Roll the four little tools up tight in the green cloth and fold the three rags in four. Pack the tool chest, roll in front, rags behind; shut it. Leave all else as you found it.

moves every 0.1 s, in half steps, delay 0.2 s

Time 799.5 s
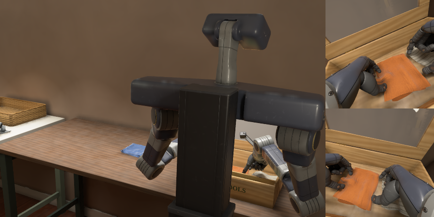C514 R599663617463590525561503579038t515510625i515583625m506544574r490541566l479539560e622641510 L574670634531593482448501415022t515480625i515429625m507457573r490459565l478461559e487639569

R504480496 L500498497
R506482497
R506484497
R503486497
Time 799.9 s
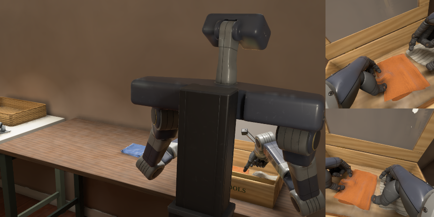C514 R600659616463590525561503579038t515510625i515583625m506544574r490541566l479539560e623641511 L574669634531593482448501415022t515480625i515429625m507457573r490459565l478461559e487639569

R500490497
R500496497
hold
hold
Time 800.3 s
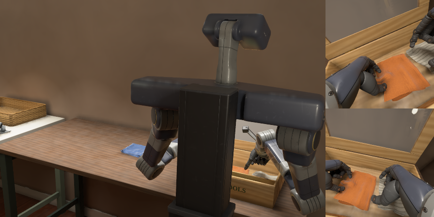C514 R601656616463590525561503579038t515510625i515583625m506544574r490541566l479539560e624640512 L574669634531593482448501415022t515480625i515429625m507457573r490459565l478461559e487639569

L500498497501500499500
L500498497503500497500
L500498497507500496500e494502492
L498498496510500495500
L497498497510500495500
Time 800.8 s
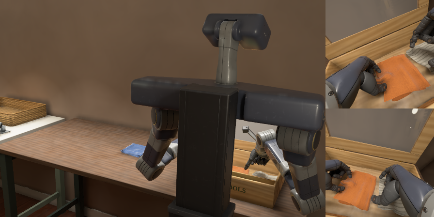C514 R601656616463590525561503579038t515510625i515583625m506544574r490541566l479539560e624640512 L574669634532593484448503415022t515480625i515429625m507457573r490459565l478461559e487639568

L497500497507500496500t500508500i500491500m500500502r500500501l500500501
L500500497507500496500t500512499i500488500
L500502497t500513499i500490500
Lt499511499
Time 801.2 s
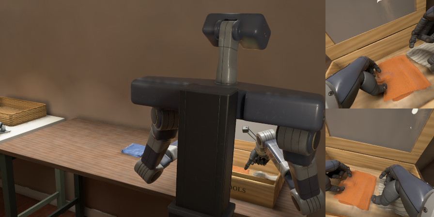C514 R601656616463590525561503579038t515510625i515583625m506544574r490541566l479539560e624640512 L573669634535593489448510415023t516480625i515427625m507457573r490459565l478461559e486641564

Lt499508500
Lt498506500
hold
Lt497503500
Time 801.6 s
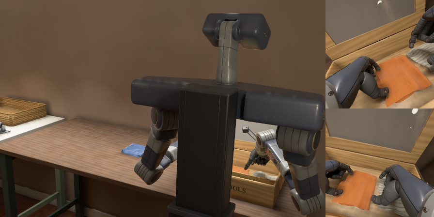C514 R601656616463590525561503579038t515510625i515583625m506544574r490541566l479539560e624640512 L573669634536593491448512415040t516492624i515417625m507457574r490459566l478461560e486641563

Lt497501500
L498502496
L498502493t497500501
L498502493t497499501
L497504492
L498504490t498500500
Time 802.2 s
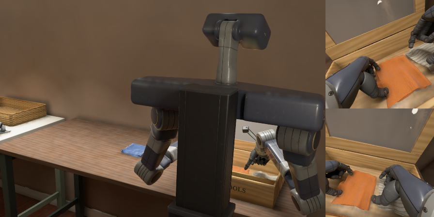C514 R601656616463590525561503579038t515510625i515583625m506544574r490541566l479539560e624640512 L573669634536593491448512415040t515492624i515417625m507457574r490459566l478461560e486641563

L497504489
L498504487
L498504487
L497504489
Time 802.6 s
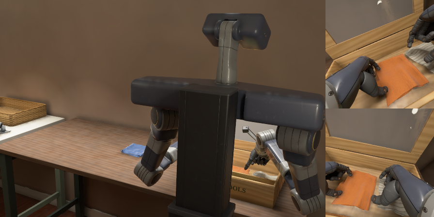C514 R601656616463590525561503579038t515510625i515583625m506544574r490541566l479539560e624640512 L572669632536593491448512415036t515488625i515417625m507457574r490459566l478461560e486642561

L497504489
L498504490
L498504493t499504500
L500504494
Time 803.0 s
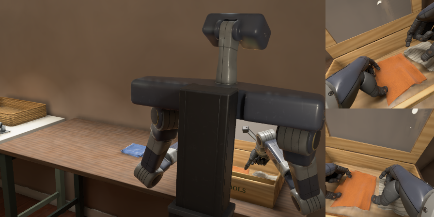C514 R601656616463590525561503579038t515510625i515583625m506544574r490541566l479539560e624640512 L572669630536593491448512415036t514488625i515417625m507457574r490459566l478461560e486643559

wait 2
Lt499504499
Rt500503500i500496500 Lt500499499i500505500
R497498500501498499500t500504500i500495500 L500496497t500496500
R493498502500496497500t500504500i500495500 L499486499t500495500i500505500
